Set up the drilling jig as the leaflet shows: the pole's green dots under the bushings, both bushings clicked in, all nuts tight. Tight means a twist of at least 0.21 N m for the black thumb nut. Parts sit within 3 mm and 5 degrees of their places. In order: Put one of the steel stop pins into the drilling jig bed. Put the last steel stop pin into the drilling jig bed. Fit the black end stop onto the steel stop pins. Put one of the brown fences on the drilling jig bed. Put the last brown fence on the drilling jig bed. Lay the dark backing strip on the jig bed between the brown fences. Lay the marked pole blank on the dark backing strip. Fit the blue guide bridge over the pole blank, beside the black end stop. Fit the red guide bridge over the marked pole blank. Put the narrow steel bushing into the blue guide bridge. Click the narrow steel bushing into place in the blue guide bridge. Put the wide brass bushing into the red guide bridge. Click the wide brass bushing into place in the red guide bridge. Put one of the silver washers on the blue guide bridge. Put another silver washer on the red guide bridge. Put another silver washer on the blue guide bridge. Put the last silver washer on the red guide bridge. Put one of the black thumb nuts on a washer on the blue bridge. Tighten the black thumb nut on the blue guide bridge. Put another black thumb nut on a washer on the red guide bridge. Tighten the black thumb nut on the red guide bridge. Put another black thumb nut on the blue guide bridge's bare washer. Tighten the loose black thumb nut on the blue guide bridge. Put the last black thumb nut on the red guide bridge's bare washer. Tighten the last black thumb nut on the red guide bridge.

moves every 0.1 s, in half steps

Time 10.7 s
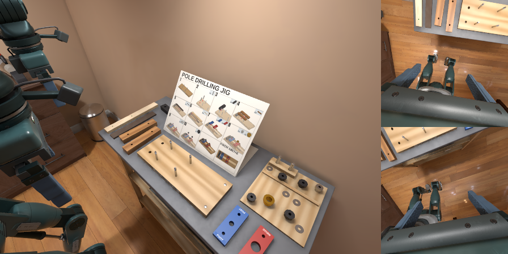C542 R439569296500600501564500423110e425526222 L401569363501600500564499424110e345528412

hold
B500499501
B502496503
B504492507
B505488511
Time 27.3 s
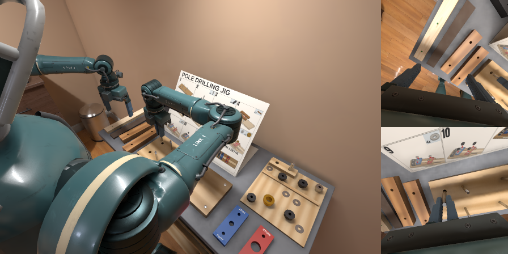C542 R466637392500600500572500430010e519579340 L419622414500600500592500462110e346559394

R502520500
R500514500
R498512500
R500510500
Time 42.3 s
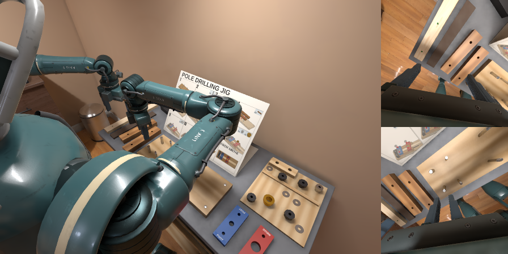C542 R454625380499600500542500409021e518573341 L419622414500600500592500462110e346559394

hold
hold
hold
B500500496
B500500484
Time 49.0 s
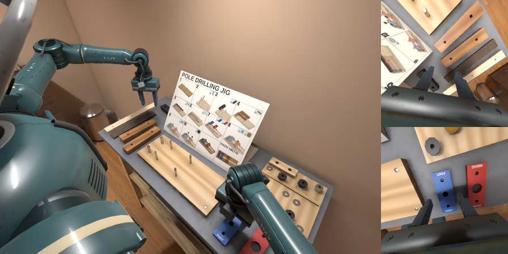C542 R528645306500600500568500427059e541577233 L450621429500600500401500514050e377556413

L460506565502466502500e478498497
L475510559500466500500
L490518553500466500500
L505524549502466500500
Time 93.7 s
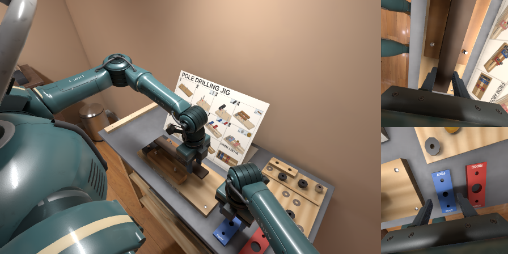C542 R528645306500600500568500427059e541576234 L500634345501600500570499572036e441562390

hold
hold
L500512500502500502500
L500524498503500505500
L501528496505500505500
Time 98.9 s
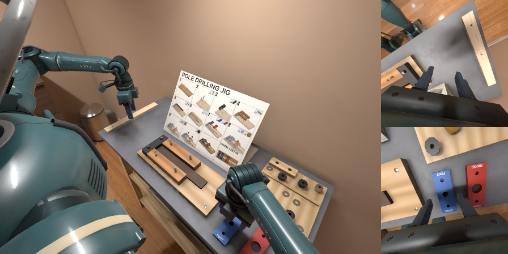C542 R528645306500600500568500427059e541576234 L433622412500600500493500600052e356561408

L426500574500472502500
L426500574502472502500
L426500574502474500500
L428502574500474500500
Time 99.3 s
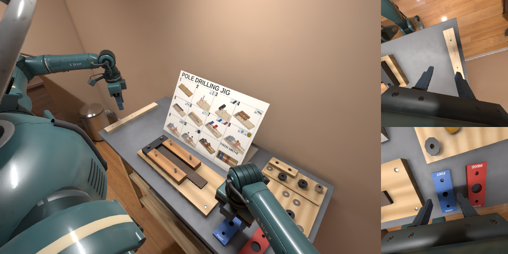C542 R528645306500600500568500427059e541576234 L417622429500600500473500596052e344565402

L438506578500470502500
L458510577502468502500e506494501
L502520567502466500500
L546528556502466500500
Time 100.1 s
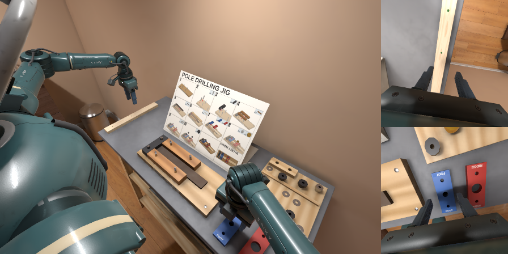C542 R528645306500600500568500427059e541576234 L423634455499600500431500572052e363564411

L535560507
L516552502500498498500
L504530499
L502510498
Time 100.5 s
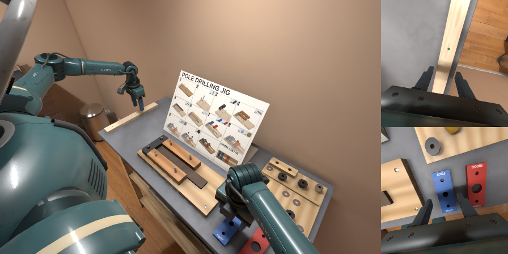C542 R528645306500600500568500427059e541576234 L427645456499600499428500570052e370568413

hold
hold
hold
L502518502
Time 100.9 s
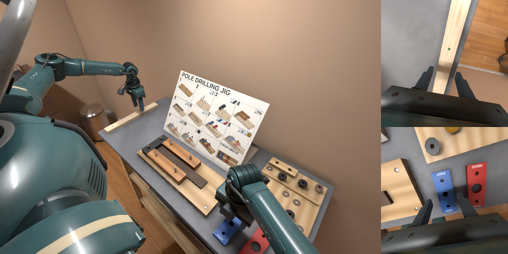C542 R528645306500600500568500427059e541576234 L428645456500600500428500570052e370568413

L506536503e516506504
L506542501
L502534500502500500500
L498520500
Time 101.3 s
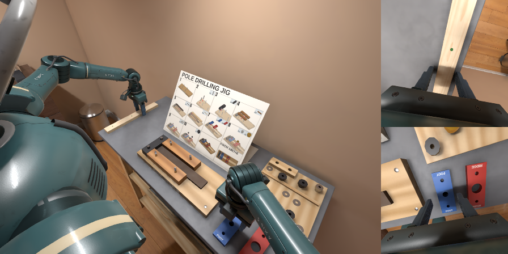C542 R528645306500600500568500427059e541576234 L429654456500600500428500570052e373570413

hold
L500502500
hold
L500500500500500500460
L500500500500500500460
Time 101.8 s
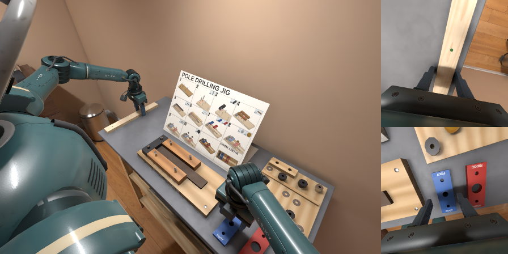C542 R528645306500600500568500427059e541576234 L429654456500600500428500570044e373570413

L500500500500500500460
L500500500500500500461
hold
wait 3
L500472500
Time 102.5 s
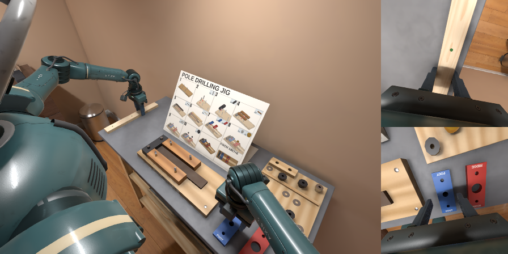C542 R528645306500600500568500427059e541576234 L429654456500600500428500570037e373570413

L500442500
L503416496
L503406490
L510416477498508500500
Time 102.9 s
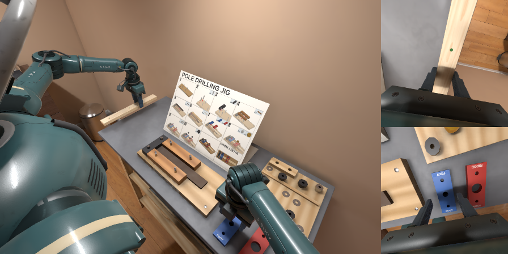C542 R528645306500600500568500427059e541576234 L429637455500600501428499570037e368565412

L514438462498518500500
L517460452500526500500
L518476448500532500500
L519490442498536500500
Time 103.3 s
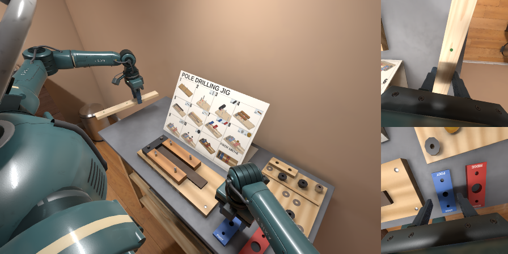C542 R528645306500600500568500427059e541576234 L432627445500600501443499582037e365562411

L522496437498536500500e496488497
L524498435498536500500e504492501
L524498435498536500500e504496501
L522502435500536500500
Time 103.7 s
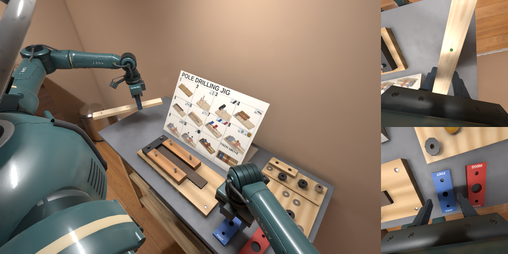C542 R528645306500600500568500427059e541576234 L437627431501600500468500595037e365560411

L522500433500536500500
L524498433498536500500
L524500433498536500500
L524500435500536500500
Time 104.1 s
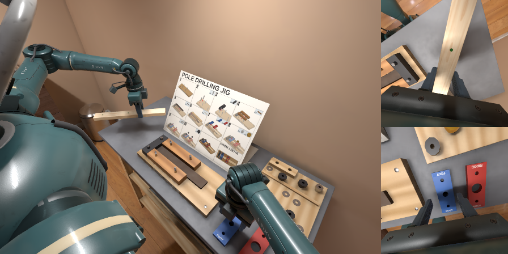C542 R528645306500600500568500427059e541576234 L442627417501600500492500600037e367560411

L522498435500534500500
L522498435498534500500
L522500435498536500500
L524500435500536500500e540486504
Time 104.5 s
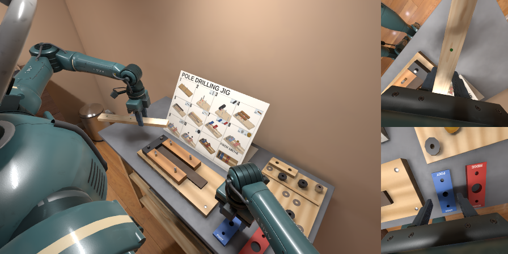C542 R528645306500600500568500427059e541576234 L447627401501600500523500597037e373559413

L526500435500536500500
L528500435500536500500
L532502438498534500500
L540502439498530500500
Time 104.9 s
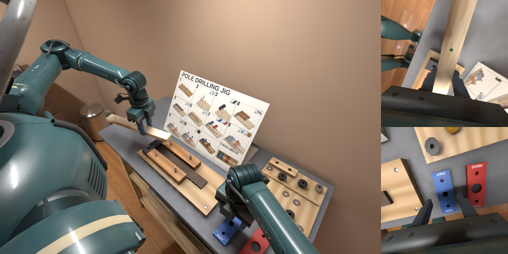C542 R528645306500600500568500427059e541576234 L453627386501600500549500587037e384557413

L548502434500524500500
L561504430500518500500
L571508430500512500500e606496480
L579510435500508500500e607500472
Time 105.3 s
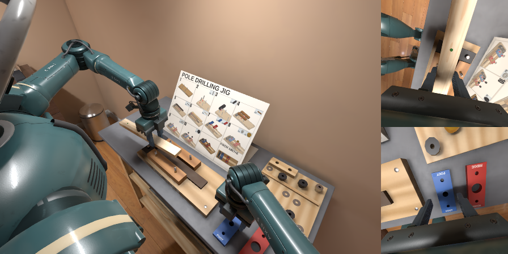C542 R528645306500600500568500427059e541576234 L467628371500600499561500579037e404556411

L582510438500506500500e602504465
L584510438500508498500
L584508438500508498500
L582508438500508498500
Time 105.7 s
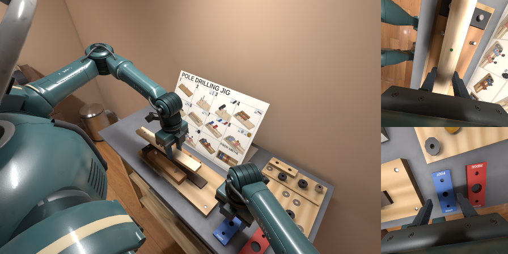C542 R528645306500600500568500427059e541576234 L485631356500600499566500575037e426558402

L580510441500508498500
L566508451500506500500
L548504465500504500500
L525502484500502498500
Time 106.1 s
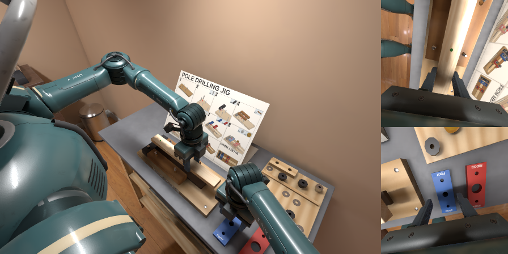C542 R528645306500600500568500427059e541576234 L499632345500600499569501572037e440561391

L507500497
hold
hold
hold
hold
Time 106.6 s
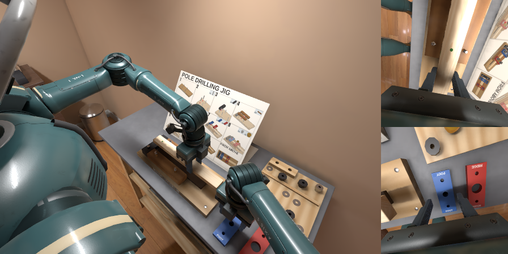C542 R528645306500600500568500427059e541576234 L500633345501600499569500572037e441562390

hold
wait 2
L502512498502500502500
L505526495503500505500
L507530493505500505500
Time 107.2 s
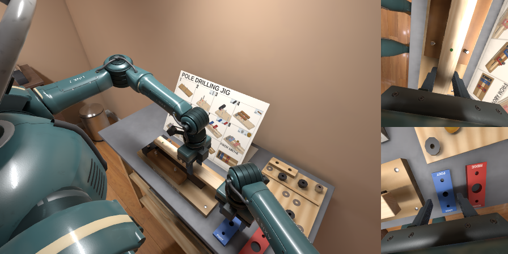C542 R528645306500600500568500427059e541576234 L501635344499600500569500572037e443563389

L505528495505500505500
L503526496504500503500
L503520496504500503500
L502516498
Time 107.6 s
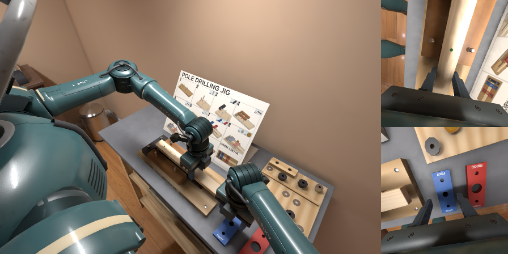C542 R528645306500600500568500427059e541576234 L502641343497600503569500572037e446566385

L500512500
L500506500
hold
hold
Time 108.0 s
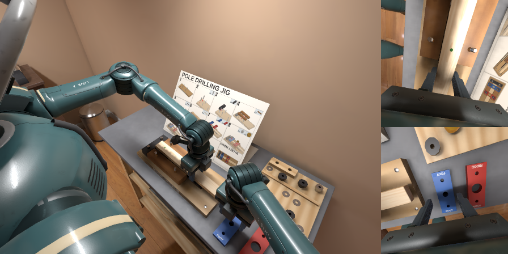C542 R528645306500600500568500427059e541576234 L502643343496600504569500572037e446567385

L500502500497500495500
L498506500493500493500
L495508503495500495500
L495510503
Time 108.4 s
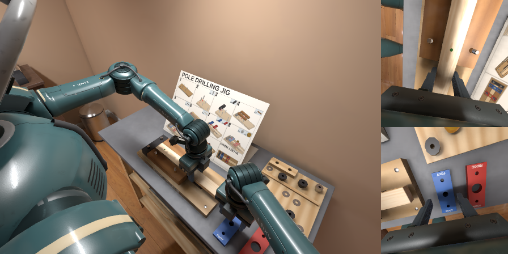C542 R528645306500600500568500427059e541576234 L501644343500600501569500572037e444568387

L497510504498500500500
L500508502
L500504502
hold
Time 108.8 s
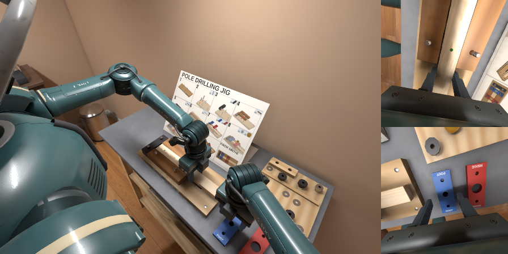C542 R528645306500600500568500427059e541576234 L501646344500600500569500572037e443569388

hold
L500502500500500500510
hold
hold
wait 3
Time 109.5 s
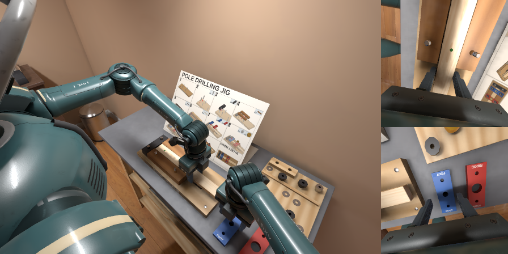C542 R528645306500600500568500427059e541576234 L501646344500600500569500572046e443569388

hold
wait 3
L500500500500500500460
L500500500500500500460
L500500500500500500460
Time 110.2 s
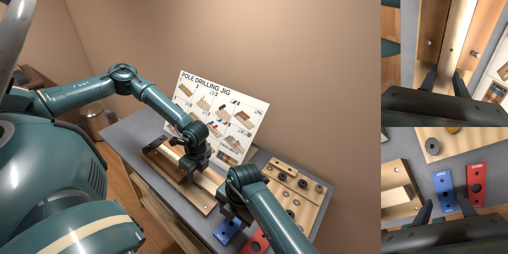C542 R528645306500600500568500427059e541576234 L501646344500600500569500572037e443569388

L500500500500500500490
L500500500500500500490
L500500500500500500490
hold
L498498502
L495498503
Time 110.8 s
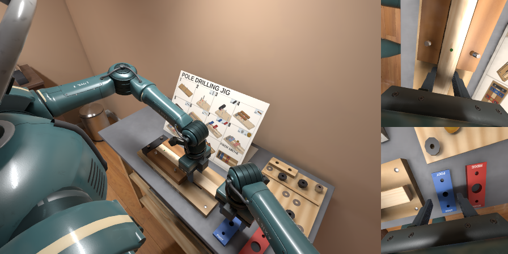C542 R528645306500600500568500427059e541576234 L501646344500600500569500572037e443569388

L495498503
L497498504
hold
hold
L500500500
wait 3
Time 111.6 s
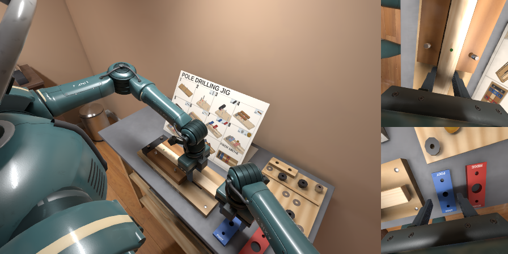C542 R528645306500600500568500427059e541576234 L500646345500600500569500572037e443569389

L500500500500500500510
hold
hold
hold
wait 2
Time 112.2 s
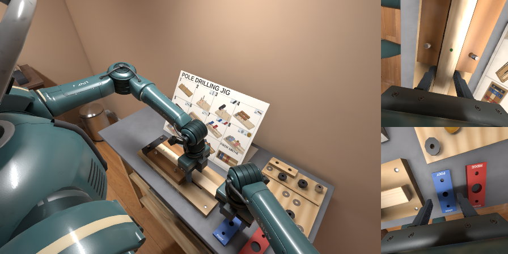C542 R528645306500600500568500427059e541576234 L500646345500600500569500572047e443569389

L500472500
L498442500
L496416501
L491406507500502500500e484444510
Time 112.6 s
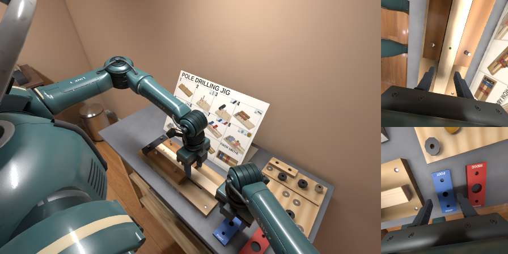C542 R528645306500600500568500427059e541576234 L500634345500600500569500572047e441563390

L481416517500510500500e473448518
L468436525500518500500
L458456534500526502500
L454474540500534502500
